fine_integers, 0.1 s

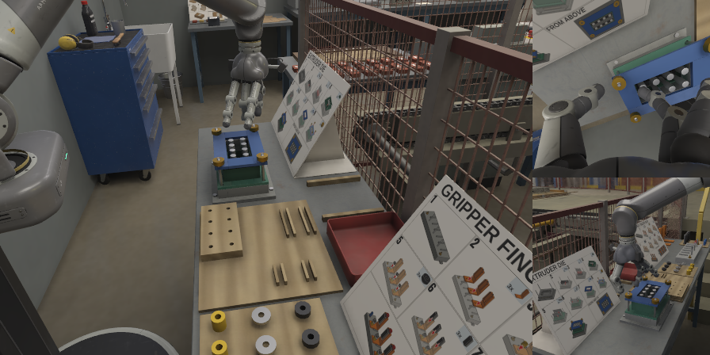R 652 219 1024, -3 -5 -100, -62 -78 6, 58, tips 0 -41 176, 30 125 156, 0 40 179, -30 125 156. Base. Camera 340 -745 1427, 29 80 -53, 93 -36 -4
65171,21894,102425,29120,-10174,-252,5791,0,-4122,17624,3035,12516,15644,0,3999,17879,-3034,12481,15630,0,0,0

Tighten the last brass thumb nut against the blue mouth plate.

64080,21362,106143,29316,-9603,-233,10663,0,-6889,17575,3034,12512,15649,0,6668,17831,-3034,12478,15636,8,0,1
